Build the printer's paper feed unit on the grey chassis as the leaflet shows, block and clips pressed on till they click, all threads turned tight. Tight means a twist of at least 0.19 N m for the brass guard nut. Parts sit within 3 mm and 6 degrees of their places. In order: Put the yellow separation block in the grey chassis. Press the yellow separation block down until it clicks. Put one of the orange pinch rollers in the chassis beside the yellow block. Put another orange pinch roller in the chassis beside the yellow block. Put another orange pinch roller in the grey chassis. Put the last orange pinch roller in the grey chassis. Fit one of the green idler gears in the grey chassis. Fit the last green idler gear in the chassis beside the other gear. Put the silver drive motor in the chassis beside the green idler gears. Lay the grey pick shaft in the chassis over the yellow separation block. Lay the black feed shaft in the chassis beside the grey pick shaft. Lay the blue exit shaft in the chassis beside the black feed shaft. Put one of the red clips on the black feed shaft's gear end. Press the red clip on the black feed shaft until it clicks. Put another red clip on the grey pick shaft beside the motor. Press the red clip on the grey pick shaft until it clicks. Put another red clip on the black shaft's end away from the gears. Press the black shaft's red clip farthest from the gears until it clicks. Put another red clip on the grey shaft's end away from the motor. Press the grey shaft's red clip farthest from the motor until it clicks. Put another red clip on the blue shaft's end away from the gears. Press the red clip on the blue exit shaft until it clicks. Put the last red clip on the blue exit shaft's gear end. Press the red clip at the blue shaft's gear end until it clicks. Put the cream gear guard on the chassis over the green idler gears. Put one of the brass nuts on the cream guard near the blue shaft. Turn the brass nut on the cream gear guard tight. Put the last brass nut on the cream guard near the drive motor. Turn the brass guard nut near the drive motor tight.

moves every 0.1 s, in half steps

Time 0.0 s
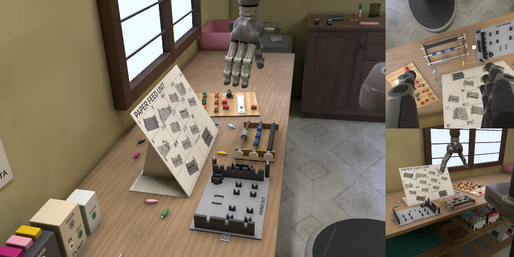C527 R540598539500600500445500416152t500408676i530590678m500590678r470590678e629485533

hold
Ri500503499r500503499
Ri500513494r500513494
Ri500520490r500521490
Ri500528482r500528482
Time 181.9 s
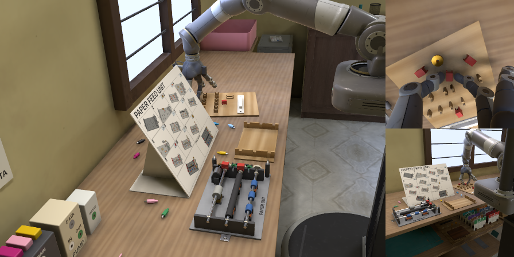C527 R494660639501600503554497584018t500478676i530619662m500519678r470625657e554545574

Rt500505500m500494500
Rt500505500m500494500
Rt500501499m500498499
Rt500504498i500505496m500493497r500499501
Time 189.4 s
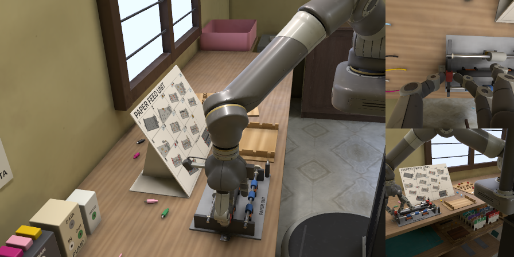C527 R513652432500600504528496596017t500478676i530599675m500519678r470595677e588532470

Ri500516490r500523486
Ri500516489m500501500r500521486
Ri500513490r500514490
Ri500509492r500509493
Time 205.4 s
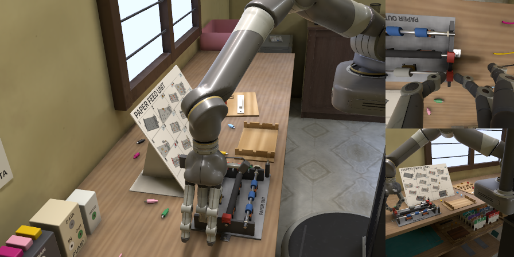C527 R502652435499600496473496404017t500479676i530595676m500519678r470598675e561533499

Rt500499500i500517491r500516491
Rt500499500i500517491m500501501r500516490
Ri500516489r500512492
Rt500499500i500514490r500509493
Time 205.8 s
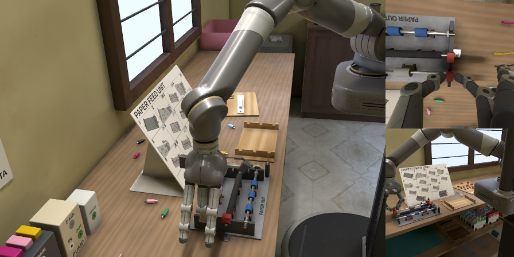C527 R502652435499600496473496404019t500478676i530612667m500520678r470614666e561533499

Ri500512491r500509492
Rr500506495
R500486502i500503497r500508493
R500464502i500502498r500506494
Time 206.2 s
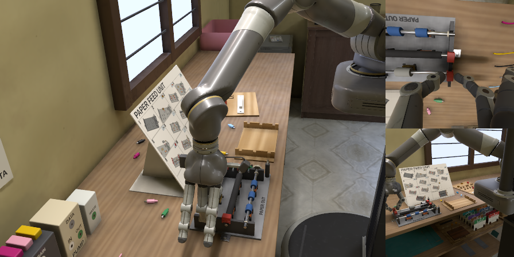C527 R502651435499600496473496404020t500478676i530622659m500521678r470621661e561532500

R498460489496500501500
R493478470489500502500i500504496
R489498470489500504500
R493514484
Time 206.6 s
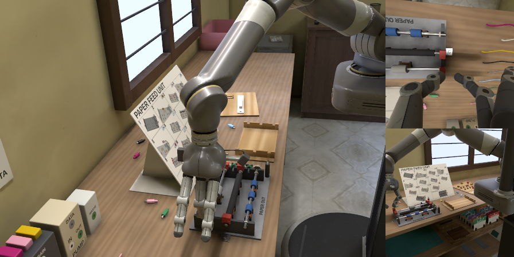C527 R500646430497600491473490404020t500478676i530622659m500520678r470624657e562531500

R500520498i500503497
R502522500i500503497
R502526502
R500534500
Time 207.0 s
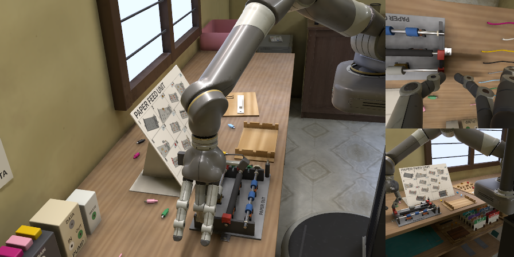C527 R500648430497599490473490404018t500479675i530621660m500520678r470624657e561532500

R500534498i500503497
Rt500497502
R499534496t500496503
Rt500495504i500503497
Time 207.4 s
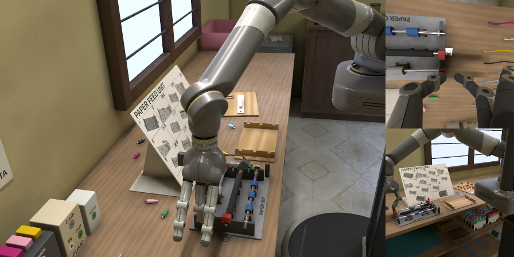C527 R500649431497600491473491404017t500480674i530620661m500520678r470624657e561533499

Rt500494504
Ri500503497
Rt500493505i500503497
R500518498i500503497
R500492498t500493505i500503497
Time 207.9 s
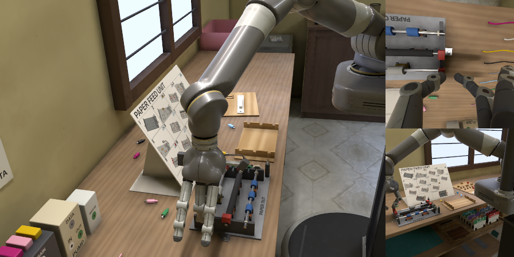C527 R500648430497600491473491404018t500479675i530617663m500520678r470624657e562533499

R502470521496498499500t500493504
R509454561t500495502
R513460598498496502500t500502498
R516484617500494500500t500504497i500506495
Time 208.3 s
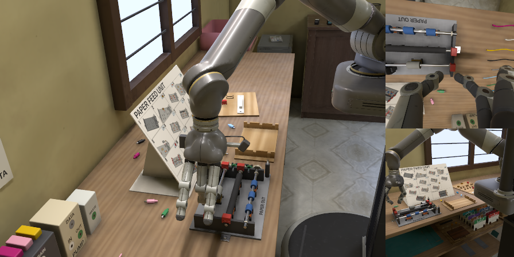C527 R502641442497599490475489404024t500473679i530616665m500521678r470624657e564522509

R516500625502494498500
R516504627502494498500
R516502627502494498500i500505496
R516502627502494498500i500505496
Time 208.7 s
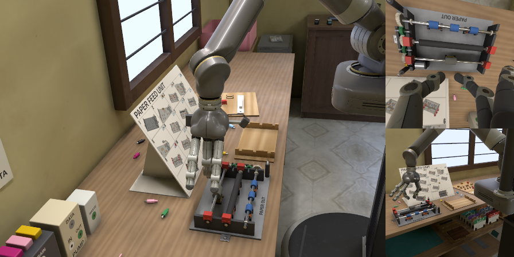C527 R505641470497600491480490403020t500477676i530619662m500520678r470624657e568511526

R516504627502494498500i500505496
R516504627502496498500i500504496
R518502627502496498500
R516502627502494498500
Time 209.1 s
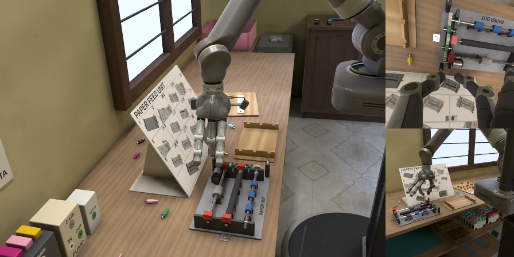C527 R509642499498600491484491402020t500478676i530623658m500520678r470624657e573505542

R516502627502494498500
R516504627502494498500
R516504625502496498500
R516504625502496498500
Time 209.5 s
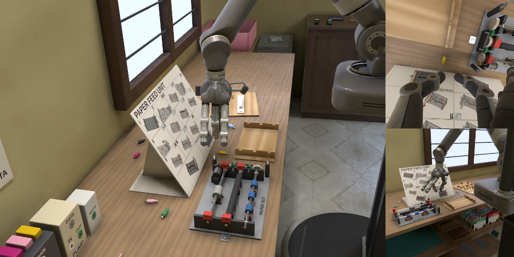C527 R513642527499600492488492401020t500477676i530624657m500520678r470624657e578502556

R516504627502494498500
R516502627502494500500
R518502625502494500500
R518504625504494499500
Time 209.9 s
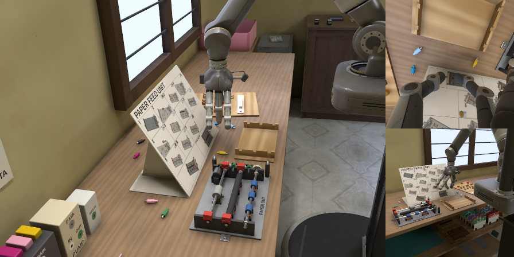C527 R517643556499600493493493400020t500477676i530624657m500520678r470624657e584502569

R516504627504496499500
R516504627502496500500
R516504627502494500500
R518504627502494498500
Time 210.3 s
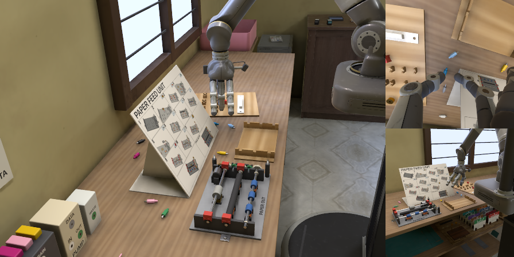C527 R520644584500600494498494400020t500477676i530624657m500520678r470624657e589504581

R516504627502496500500
R516506625502496500500
R516508625502494500500
R516514625502494500500
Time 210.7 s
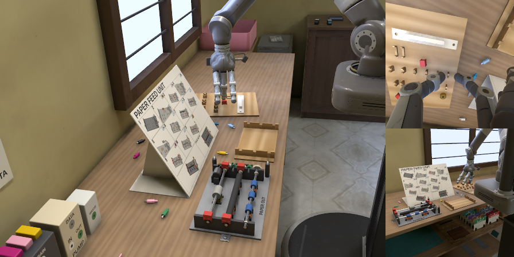C527 R524645613500600495502495400020t500477676i530624657m500520678r470624657e594510593

R514522604502496500500
R508528568
R504524533
R500510510504500501500
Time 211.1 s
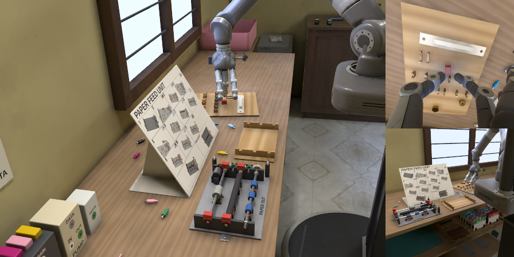C527 R526651629500600495504495400020t500477676i530624657m500520678r470624657e594517601

hold
R500498498
hold
hold
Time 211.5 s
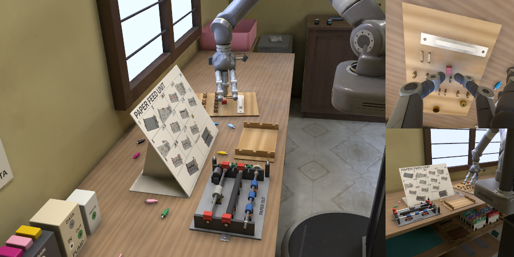C527 R526651630500600497504497400020t500477676i530624657m500520678r470624657e594516601

hold
R500500498
hold
R500500498
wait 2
R498512500500498500500t500497500m500502500
R498524500500496500500
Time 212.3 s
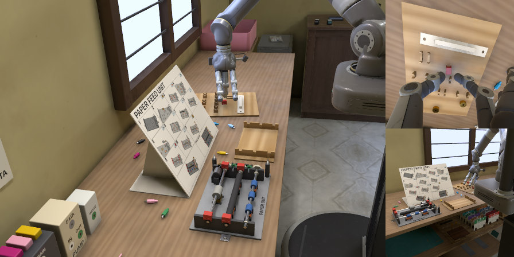C527 R526652629500600497505497400020t500477676i530624657m500521678r470624657e594517601

R498534502500496500500t500498500
R500538502
R500532500500498500500
R500520500
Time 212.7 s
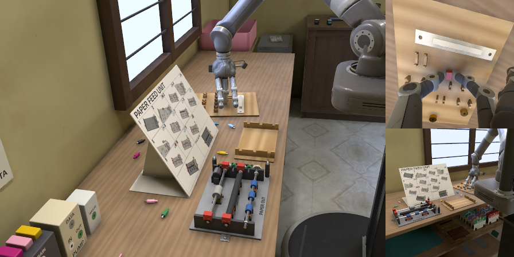C527 R526659629500600496507496400024t500475676i530624657m500522678r470624657e591521603

R500510500
hold
R500500500
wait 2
Rt500505500m500495500
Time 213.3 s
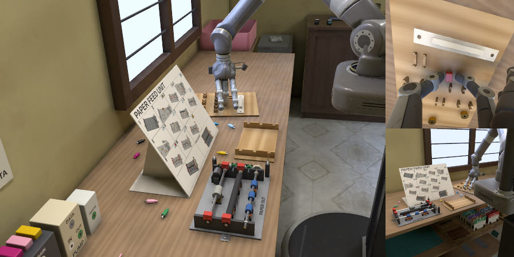C527 R526661629500600497507497400024t500475676i530624657m500522678r470624657e591522604

Rm500494500
Rt500505500
Rt500505500m500494500
Rt500505500m500494500
Rt500502499m500496498
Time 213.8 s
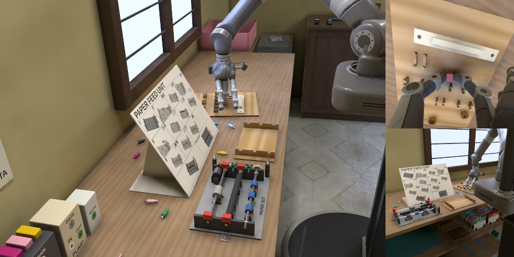C527 R526661629500600497507497400013t500480676i530624657m500517679r470624657e591522604

Rt500505498i500496504m500491496r500498502
Rt500508496i500493506m500486493r500495504
Rt500510496i500493506m500485494r500492506
R500492500t500510496i500492506m500485494r500492506
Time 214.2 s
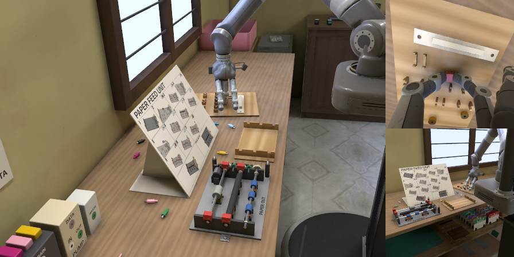C527 R526661629500600497507497400011t500481676i530619662m500515678r470620660e591522604

R500482500i500492506r500492506
R500466500i500492506r500492505
R500456500i500492505r500492505
R500470500i500492505r500492505
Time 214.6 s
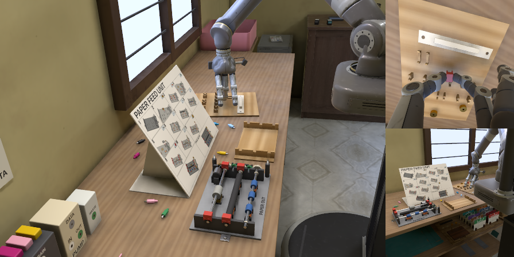C527 R526654629500600497507497400011t500481676i530610668m500515678r470610667e593518602

Ri500492505
R500500500i500492505r500495503
Ri500493504r500495503
R501496494i500496502r500495503
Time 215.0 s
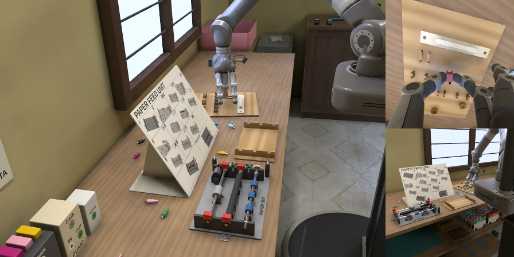C527 R526653629500600497507497400011t500481676i530601674m500515678r470604671e593518602

R499486469500502500500
R499474439i500498501r500495503
R499464406500504500500
R499464384498506500500i500498501r500495503
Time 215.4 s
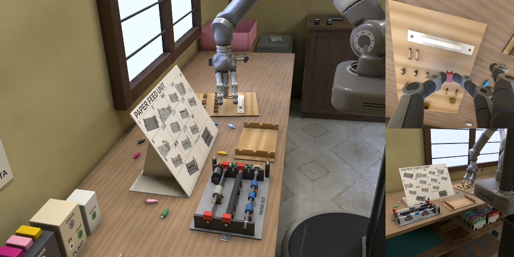C527 R526647617499600496505497400011t500481676i530598675m500515678r470599674e594511595

R500476374498506498500
R499490372500506498500
R499496372500506500500
R499496370498506500500
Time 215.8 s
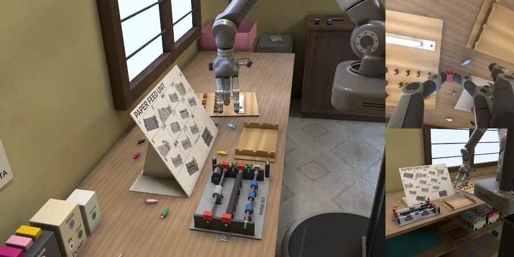C527 R526644588500600497500497400011t500481676i530597676m500515678r470596676e592502581

R499496370498506500500
R499496372498506500500
R501496372498506500500
R501496372498506500500
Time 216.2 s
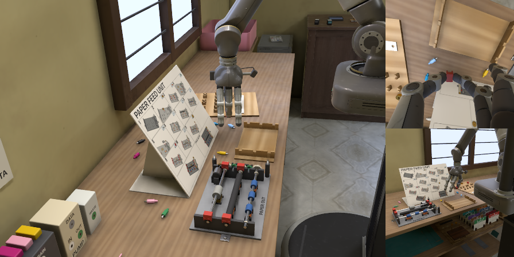C527 R525643559500600496495496400011t500481676i530597676m500515678r470595676e589498568

R499496370498506500500
R497496369500506500500
R499498372500506500500
R501500372498506500500
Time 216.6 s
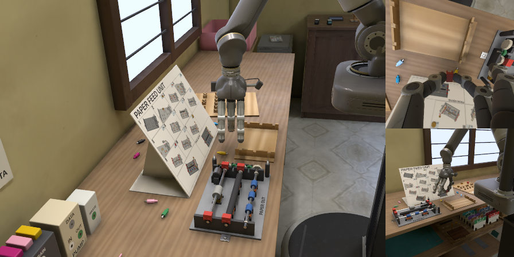C527 R525642533500600497491497400011t500481676i530597676m500515678r470595676e585497554

R501502372498504500500
R499502372498504500500
R499502372498506500500e480512429
R501504372500506500500e481514427
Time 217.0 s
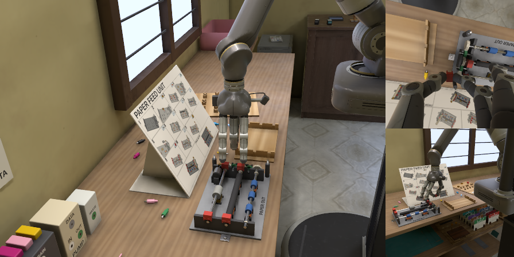C527 R525643501500600496486496401011t500481676i530597676m500515678r470595676e580499539

R501502370500506502500e480518431
R499502372498506502500e482522432
R499502372498506500500e482526432
R499502372498506500500
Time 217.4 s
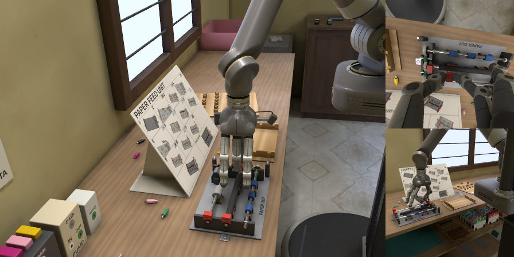C527 R525644472500600496481497402011t500481676i530597676m500515678r470595676e575505523

R499502372498506502500
R501502372500504502500
R501502372500504502500
R500504376498504502500
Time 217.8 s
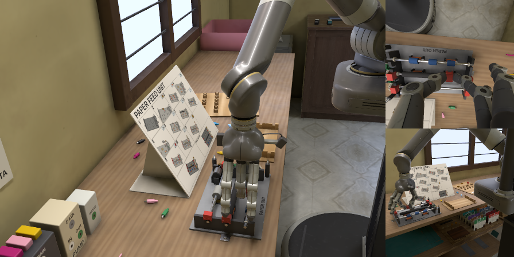C527 R525644443499600497477497403011t500481676i530597676m500515678r470595676e572513506

R500512411
R499520449
R498514479
hold
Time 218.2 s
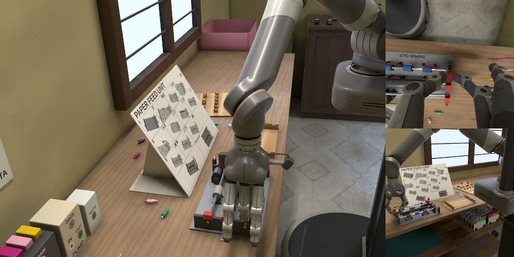C527 R525648429499600496476496403011t500481676i530597676m500515678r470595676e571520497

hold
hold
hold
hold
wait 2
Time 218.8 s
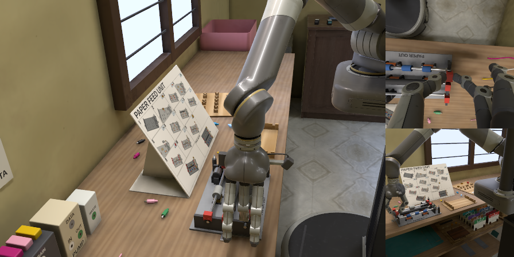C527 R525647429499600496476496403011t500481676i530597676m500515678r470595676e571520497

hold
R502506502
R502512502
R500518502
R500520500
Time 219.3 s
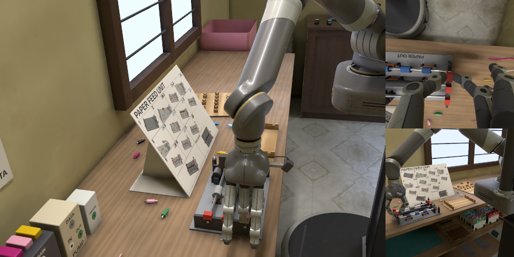C527 R525649429499600496476496403011t500481676i530597676m500515678r470595676e570521497

R500516500
R500510500
hold
hold
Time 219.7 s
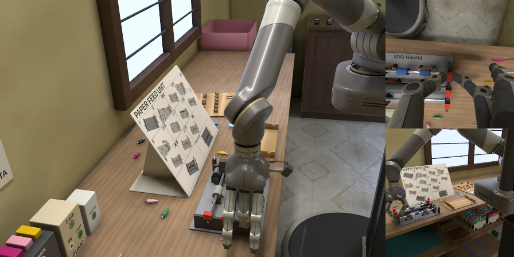C527 R525653429499600496476496403011t500481676i530597676m500515678r470595676e570523496

hold
Rt500505498m500492497
Rt500499500m500499500
Rt500498500m500501500
Rt500497500m500503500
hold
Rt500498500
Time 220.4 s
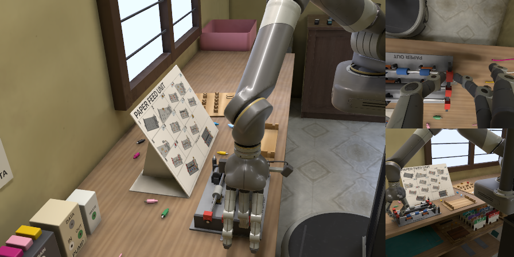C527 R525653429499600496476496403016t500479676i530597676m500518678r470595676e570523496

Rt500499500i500505497m500502500r500505497
Ri500515491r500516491
Ri500516490r500520488
Ri500516489r500519488
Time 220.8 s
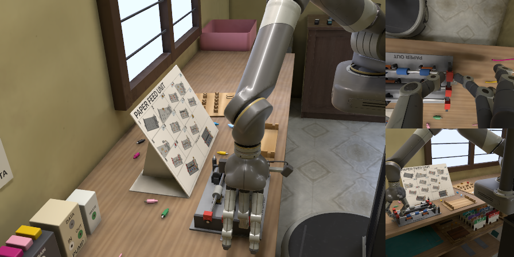C527 R525652429499600496476496403019t500478676i530608669m500520678r470608669e570523496

Ri500515489r500515489
hold
Ri500508494r500506495
R500488500r500504497
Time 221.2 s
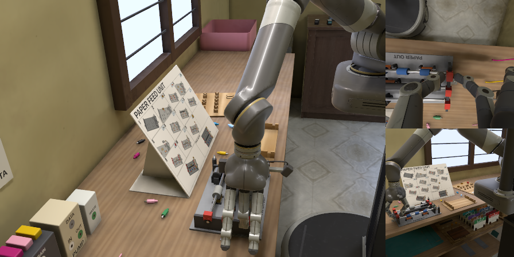C527 R525652429499600496476496403019t500478676i530623658m500520678r470622659e570523496

R500466500
R497460491498500500500
R493474472489500502500
R491498470489500502500
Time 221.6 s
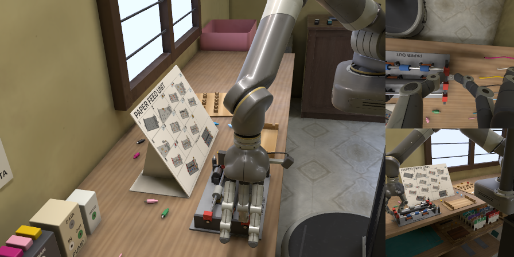C527 R524646426498600492476492403019t500478676i530624658m500520678r470625657e571520498

R495512483
R501520496
R502522500
R500526500
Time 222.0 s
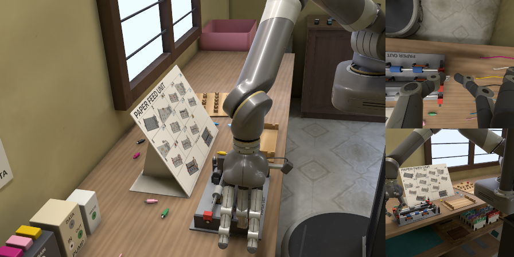C527 R523648424498600491476490403018t500479675i530624658m500520678r470625657e570522497

R500534498
R500534498t500497502
R500534498t500496503
Rt500495504
Rt500494505
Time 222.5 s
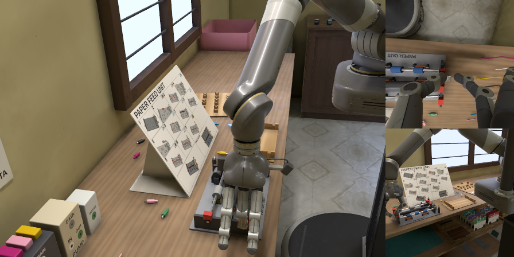C527 R523649424498600492476491403016t500481673i530624658m500520678r470625657e570523496

Rt500493505
Rt500492505
Rt500492505
R498520498t500491505
R500494498t500491505
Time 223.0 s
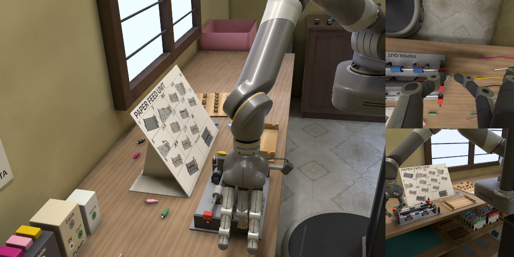C527 R523648424498600492476492403018t500479676i530624658m500520678r470625657e570523496

R501468514t500491505
R506448544496504501500
R512448569498506502500t500502499
R515470588500506502500t500505497
